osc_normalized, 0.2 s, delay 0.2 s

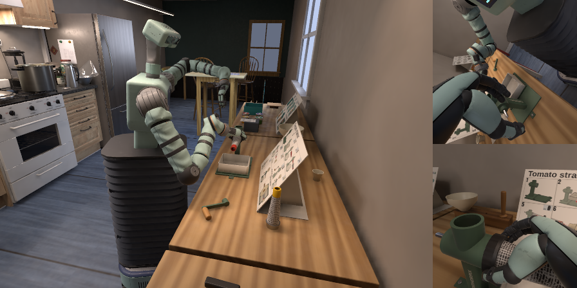R 441 -17 154, 29 65 -70, 94 -32 8, 53, tips 14 6 104, 20 72 105, 5 71 105. L 404 239 271, 22 -9 -97, 39 92 0, 45, tips 13 -10 104, 20 -68 106, 6 -68 105. Base. Camera 186 -1186 598, 11 92 -37, 99 -12 2

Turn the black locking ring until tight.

[0.003, -0.001, 0.000, 0.207, 0.586, 0.012, 0.03, 0.000, 0.042, -0.007, -0.001, -0.023, -0.003, 0.001, -0.021, -0.006, 0.000, 0.000, 0.000, 0.000, 0.000, 0.000, -0.12, 0.000, 0.000, 0.000, 0.000, 0.000, 0.000, 0.000, 0.000, 0.000, 0.000, 0.000, 0.000]
